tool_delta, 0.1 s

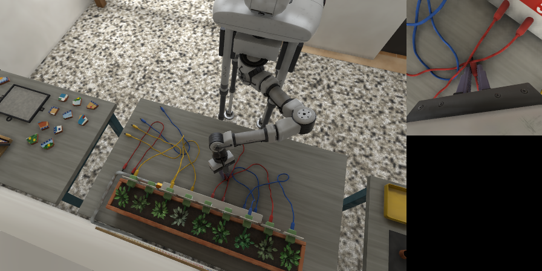R 70 1152 382, 18 92 -34, -88 0 -48, 15. Base. Camera 1169, -3 89 46, 100 3 0

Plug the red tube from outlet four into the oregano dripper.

R500500500500500500485
